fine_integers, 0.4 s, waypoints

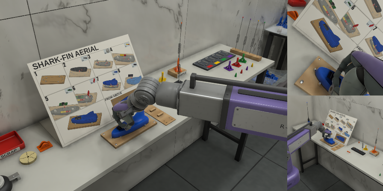R 702 207 31, 0 0 -100, 100 -8 0, 0, tips 17 41 102, 20 51 102, 7 33 73, -8 28 67, -17 31 59. Base. Camera 161 682 629, 57 -62 -54, -73 -68 0
70152,20696,3097,23031,21345,29,0,1745,4057,10231,2002,5146,10155,689,3260,7269,-817,2849,6720,-1724,3074,5906,0,0,0

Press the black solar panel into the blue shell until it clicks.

70147,20712,4271,23010,21340,24,60,1850,4443,10177,2011,4898,10054,679,3257,7252,-805,2930,6432,-1648,3078,5926,0,-7,0
